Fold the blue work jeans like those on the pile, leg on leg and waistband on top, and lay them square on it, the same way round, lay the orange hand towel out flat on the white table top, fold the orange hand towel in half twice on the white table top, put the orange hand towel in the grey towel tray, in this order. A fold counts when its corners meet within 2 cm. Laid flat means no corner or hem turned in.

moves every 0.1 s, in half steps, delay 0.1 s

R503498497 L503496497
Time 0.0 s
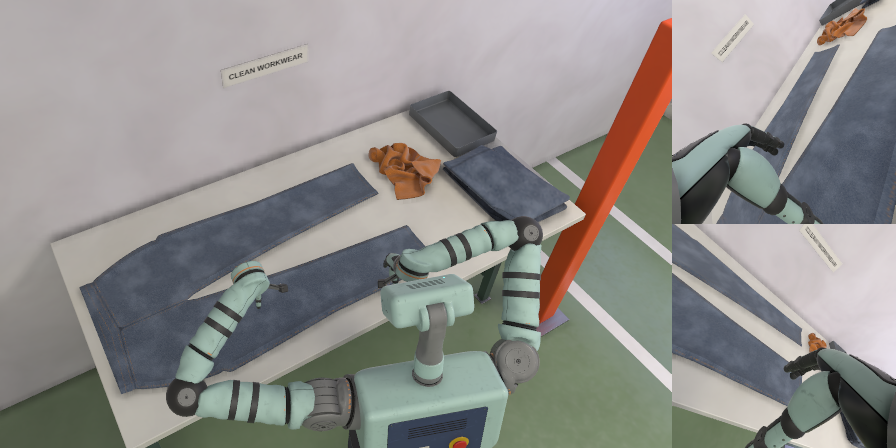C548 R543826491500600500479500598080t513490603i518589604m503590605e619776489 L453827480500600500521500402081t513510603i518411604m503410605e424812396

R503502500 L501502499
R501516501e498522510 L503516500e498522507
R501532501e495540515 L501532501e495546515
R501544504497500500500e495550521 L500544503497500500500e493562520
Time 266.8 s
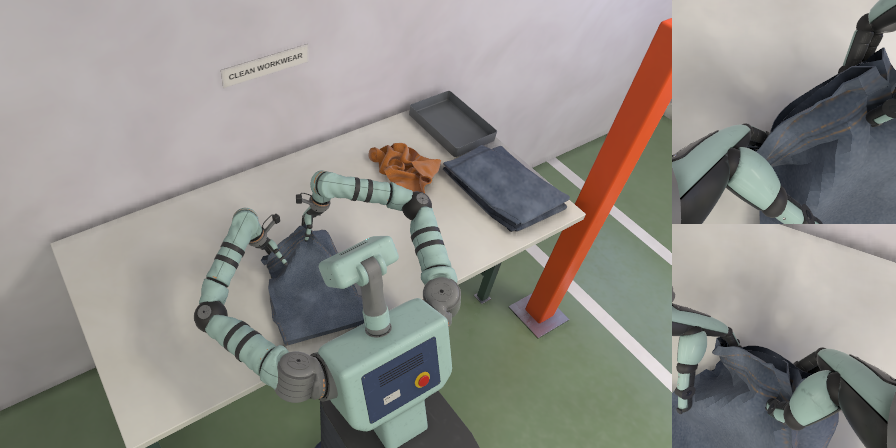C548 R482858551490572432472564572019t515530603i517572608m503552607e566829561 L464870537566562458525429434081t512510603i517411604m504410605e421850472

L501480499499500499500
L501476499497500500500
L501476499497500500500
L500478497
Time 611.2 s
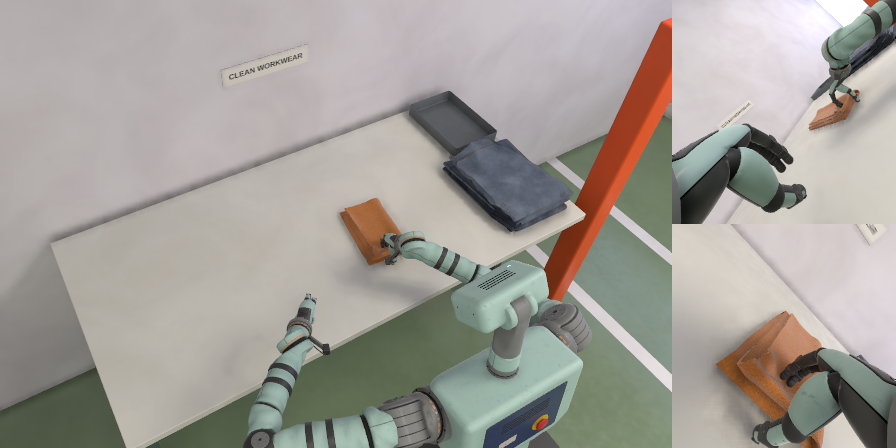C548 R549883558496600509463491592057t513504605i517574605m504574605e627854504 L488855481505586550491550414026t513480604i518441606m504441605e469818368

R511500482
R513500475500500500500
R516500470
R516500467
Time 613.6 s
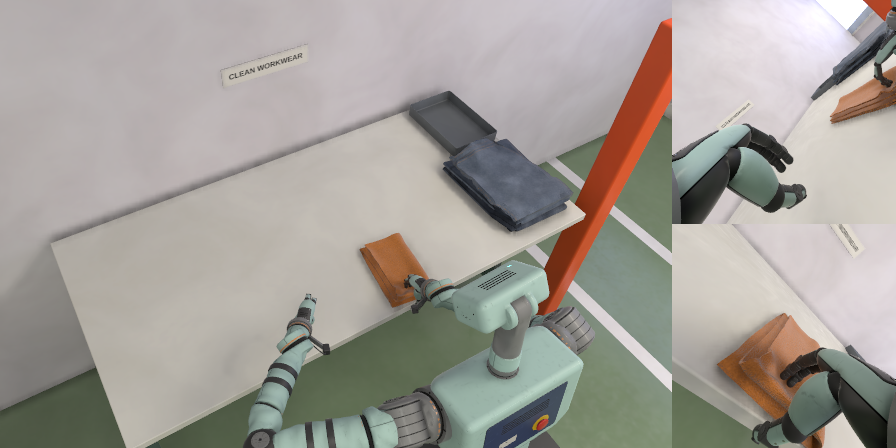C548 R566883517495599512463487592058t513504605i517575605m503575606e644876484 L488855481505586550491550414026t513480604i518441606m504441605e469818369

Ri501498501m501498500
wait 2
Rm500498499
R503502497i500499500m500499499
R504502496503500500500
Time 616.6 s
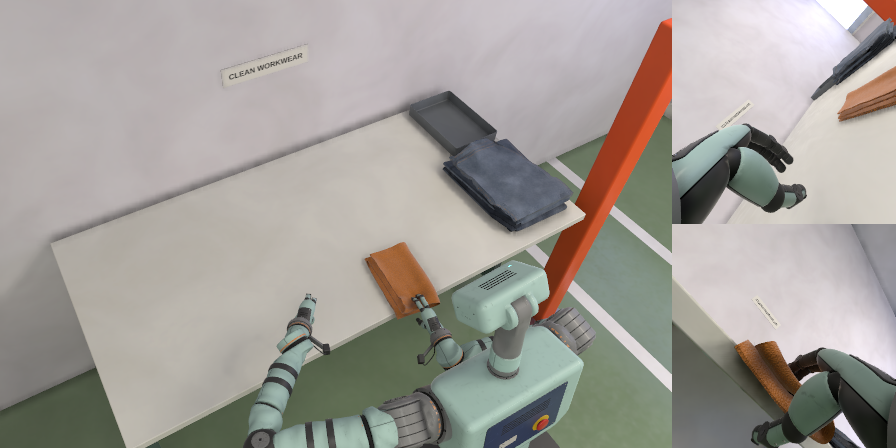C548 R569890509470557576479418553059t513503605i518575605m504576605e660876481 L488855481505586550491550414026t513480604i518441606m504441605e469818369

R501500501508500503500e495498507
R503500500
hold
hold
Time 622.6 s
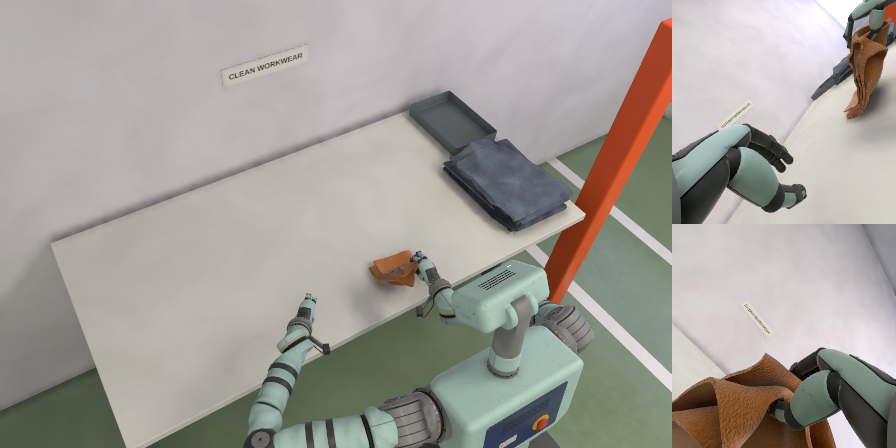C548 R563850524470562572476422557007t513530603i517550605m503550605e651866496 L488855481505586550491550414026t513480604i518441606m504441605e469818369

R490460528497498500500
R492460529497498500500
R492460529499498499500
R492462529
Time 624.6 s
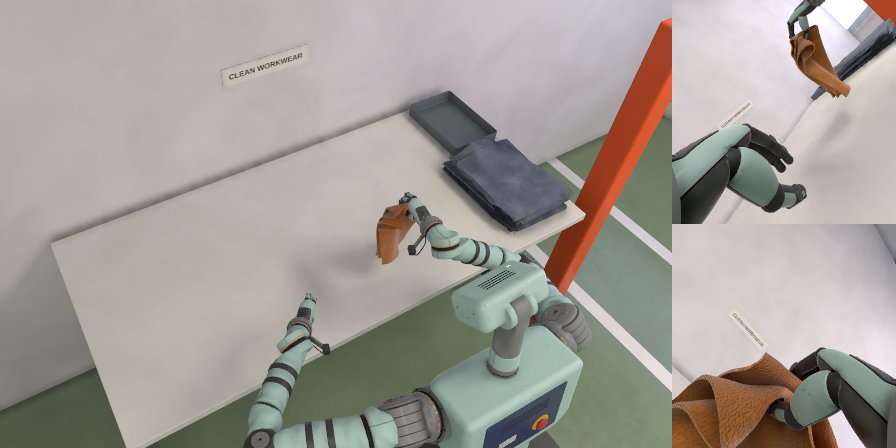C548 R553817549466564569472423558007t513530603i517550605m503550605e640842513 L488855481505586550491550414026t513480604i518441606m504441605e469818368

hold
hold
hold
hold
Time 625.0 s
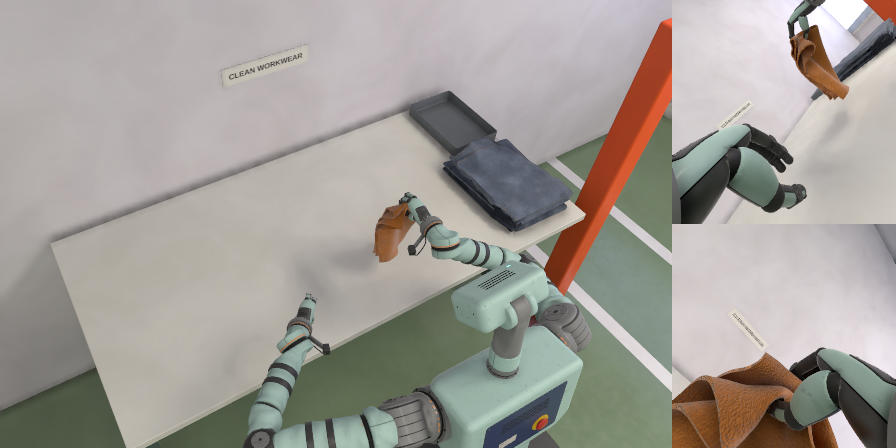C548 R553817549466564569472423557007t513530603i517550605m503550605e640842513 L488855481505586550491550414026t513480604i518441606m504441605e469818368

hold
hold
hold
hold
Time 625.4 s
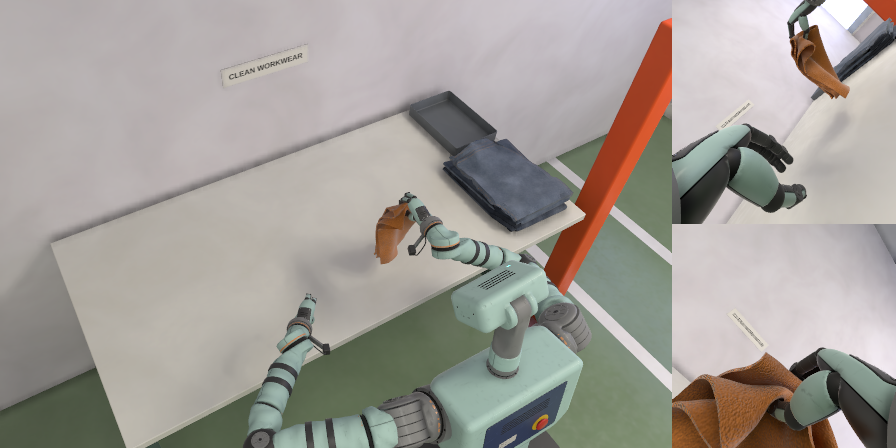C548 R553817549466564569472423557007t513530603i517550605m503550605e640842513 L488855481505586550491550414026t513480604i518441606m504441605e469818368

hold
hold
hold
hold
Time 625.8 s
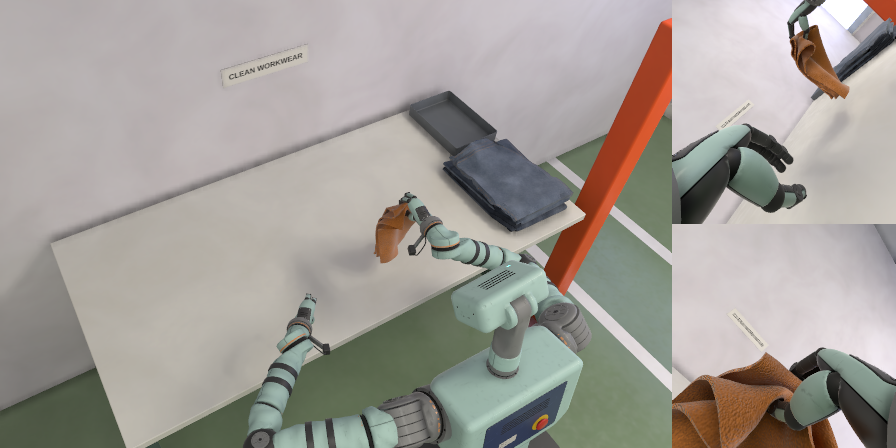C548 R553817549466564569472423557007t513530603i517550605m503550605e640842513 L488855481505586550491550414026t513480604i518441606m504441605e469818368

hold
hold
hold
hold
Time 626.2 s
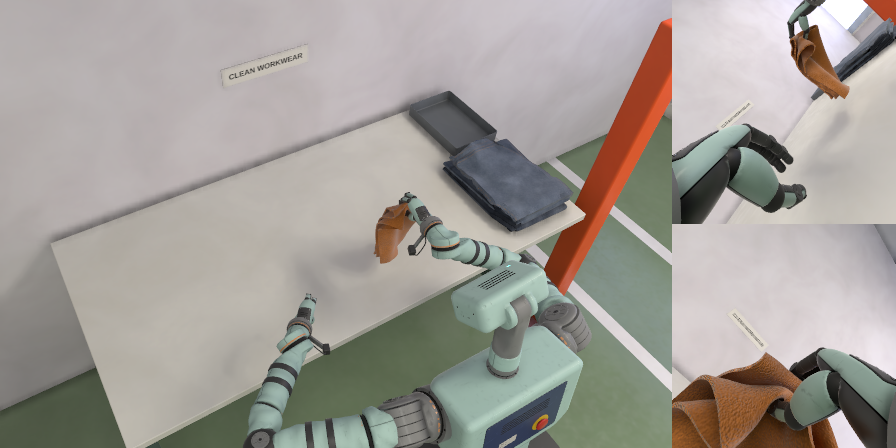C548 R553817549466564569472423557007t513530603i517550605m503550605e640842513 L488855481505586550491550414026t513480604i518441606m504441605e469818368

hold
hold
B500499501
B500495504
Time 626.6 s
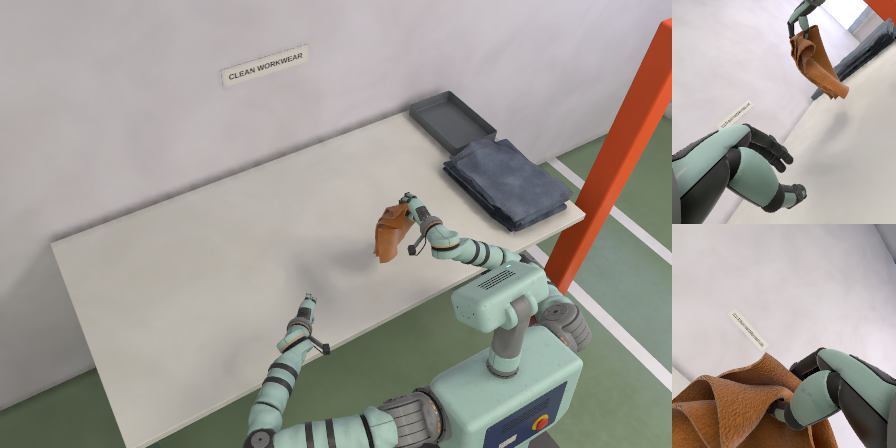C548 R553817549466564569472423557007t513530603i517550605m503550605e640842513 L488855481505586550491550414026t513480604i518441606m504441605e469818368

R504496499 B500488510
B500481517
B500474524
B500467530
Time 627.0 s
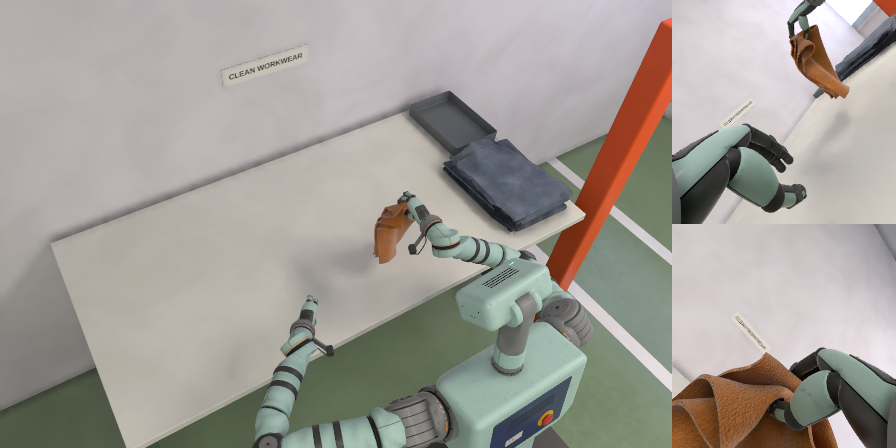C548 R552817550464564568470423556007t514530603i517550605m503550605e641842517 L490855480504586550494550414026t513480604i518441606m504441605e474818367

B500460535
B501454540
B501449545
B501444550
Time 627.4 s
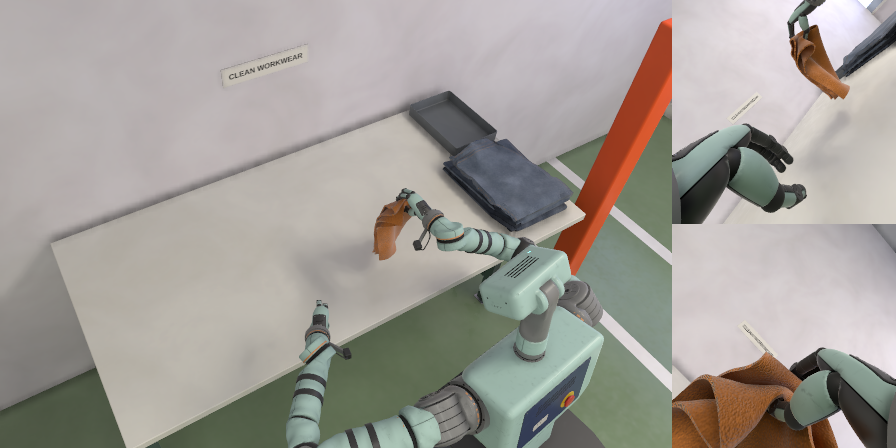C548 R551816553456564563464423552007t514530603i517550605m503549605e643842530 L498855476498586550504550414026t513480604i518441606m504441605e493818363

B502440554
B502436557
B502434559
B502432560
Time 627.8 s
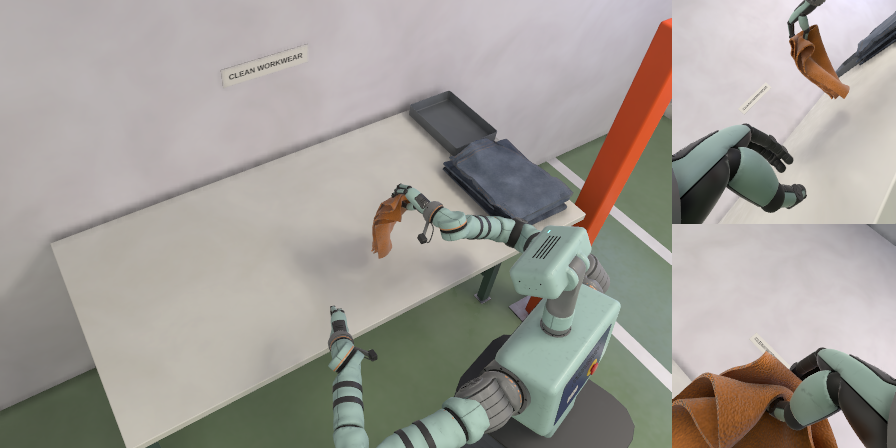C548 R548817557446564555455423545007t514530603i517550605m503549605e643842549 L509855472489586549519550416026t513480604i518441606m504441605e522818360

B502431561
B503430562
B503430562
B502432561
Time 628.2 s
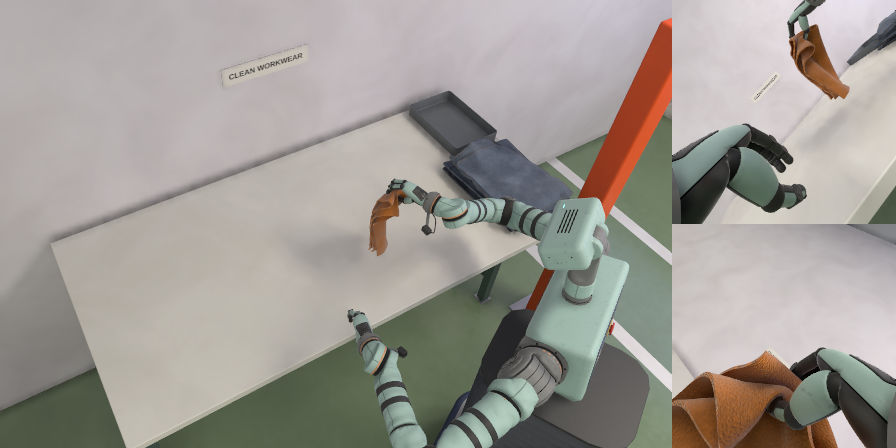C548 R545816562436564544447423536007t515530603i517550605m503549605e638842571 L522855471480586546535550421026t513480604i518441606m504441605e557818362

B502435559
B502437556
B502440553
B502445549
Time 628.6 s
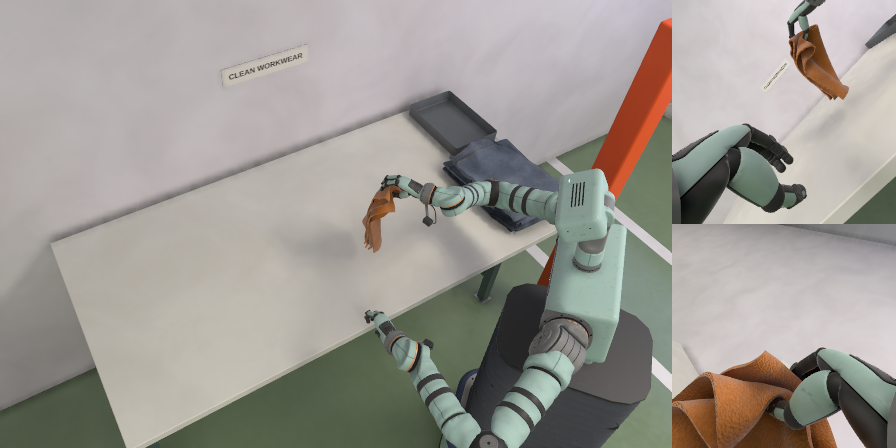C548 R540817565430564531442423526007t515530603i517550605m503549604e630842592 L534855471472586542549550429026t513480604i518441606m504441605e589818371

B501449545
B501454541
B501461535
B500468529
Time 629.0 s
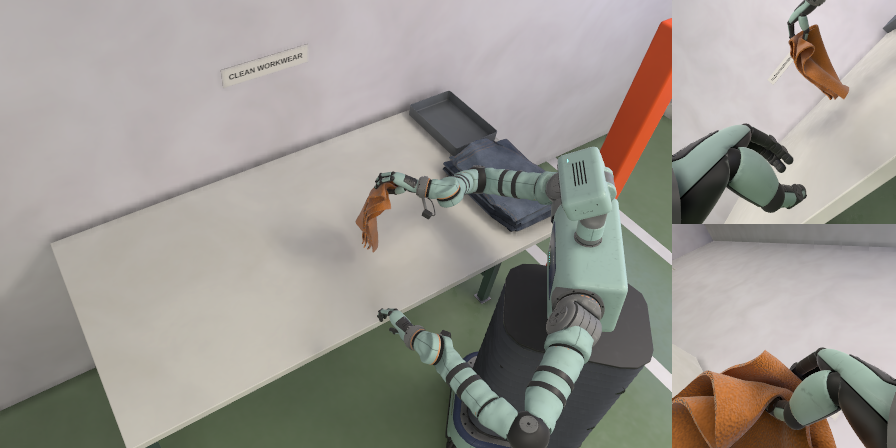C548 R536817567426564521439423518007t515530603i517550605m503549604e622842606 L543855474466586537558550436026t513480604i518441606m504441605e612818382

B500474523
B500481517
B500488510
B500495504
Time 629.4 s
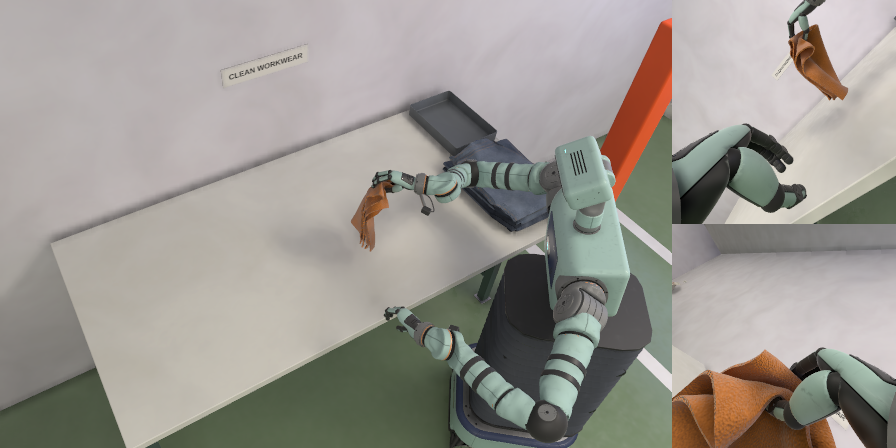C548 R534817568425564516438423514007t516530603i517550605m503549604e616842613 L547855475464586535562550440026t513480604i518441606m504441605e623818389

hold
hold
hold
hold
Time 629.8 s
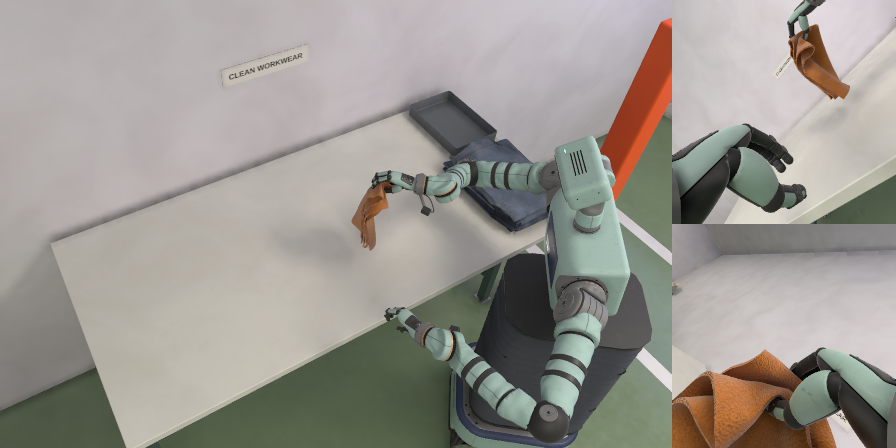C548 R534817567425564516438423514007t516530603i517550605m503549604e616842614 L547855474464586535562550440026t513480604i518441606m504441605e625818390

hold
hold
hold
hold
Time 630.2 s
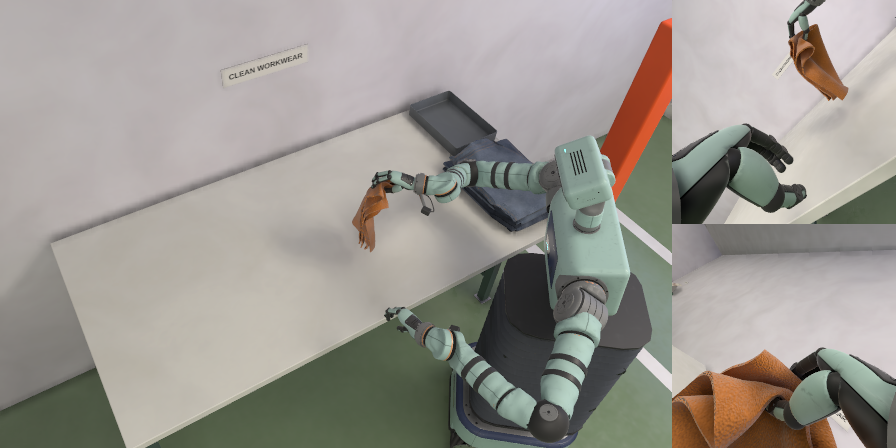C548 R534817568425564516438423514007t516530603i517550605m503549604e616842614 L547855475464586535562550440026t513480604i518441606m504441605e625818390

hold
hold
hold
hold
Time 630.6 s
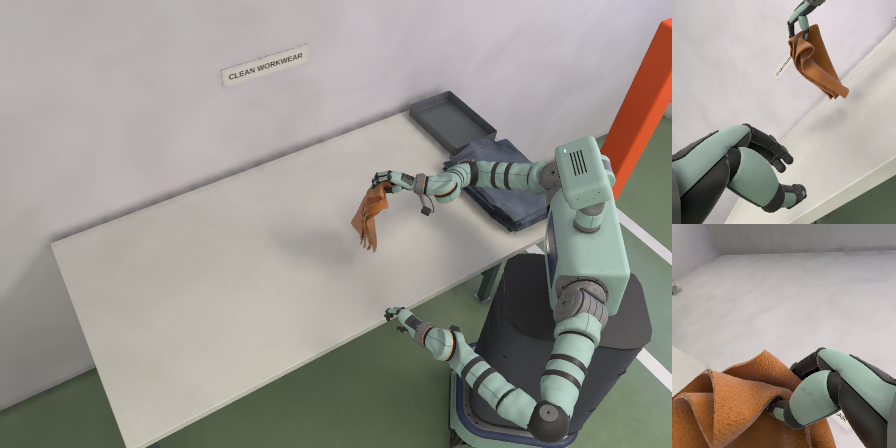C548 R534817567425564516438423514007t516530603i517550605m503549604e616842614 L547855475464586535562550440026t513480604i518441606m504441605e624818390

hold
hold
hold
hold
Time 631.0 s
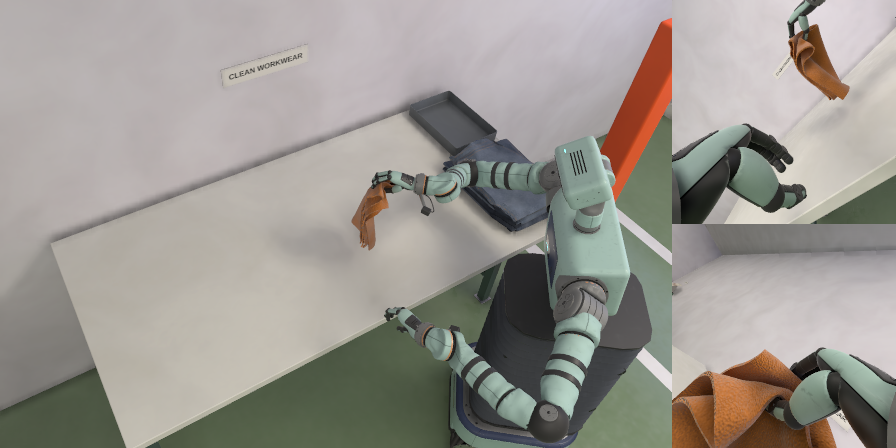C548 R534817567425564516438423514007t516530603i517550605m503549604e616842614 L547855475464586535562550440026t513480604i518441606m504441605e624818390

hold
hold
hold
hold
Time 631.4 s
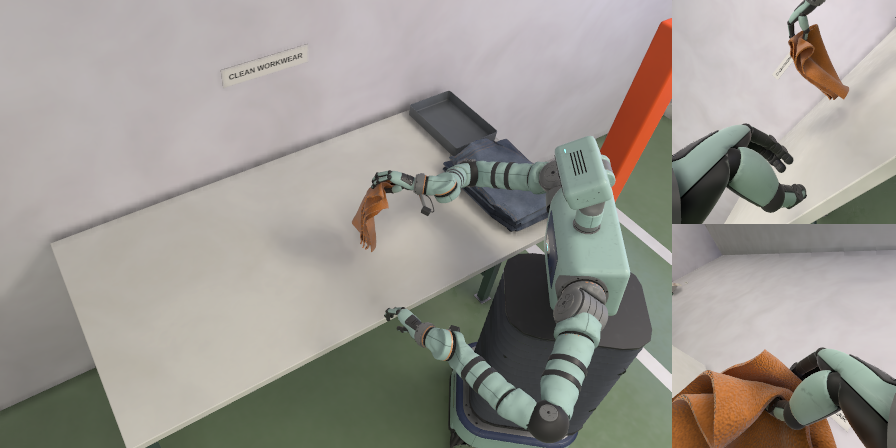C548 R534817567425564516438423514007t516530603i517550605m503549604e616842614 L547855475464586535562550440026t513480604i518441606m504441605e624818390

hold
hold
hold
hold
